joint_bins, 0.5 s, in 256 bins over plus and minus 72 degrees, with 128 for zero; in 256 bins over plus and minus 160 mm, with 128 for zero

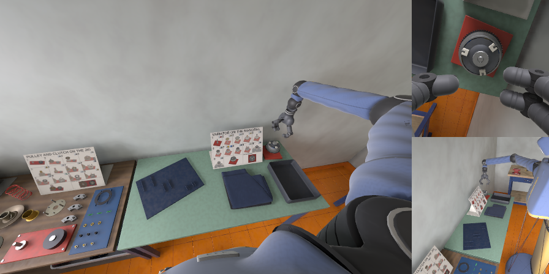R joints 81 68 -95 66 -77 1 84, 727 -809 1020, 0 -1 -100, 100 7 0, 50, tips 0 -37 160, 15 36 161, -15 35 161. Torso joints 917. Base. Camera 136 -35 1737, 69 -21 -69, -29 -96 -1

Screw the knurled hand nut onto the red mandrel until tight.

done
